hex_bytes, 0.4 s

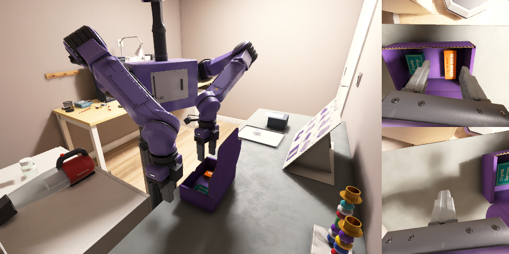R -74 396 412, 0 100 1, 52 -1 85, 0. L 54 415 655, 0 100 -3, 69 2 72, 58. Base. Camera 535, -1 41 91, 100 2 0

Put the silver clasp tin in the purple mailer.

800800800800800800FFF8A2C457E98087FFACB594800800800
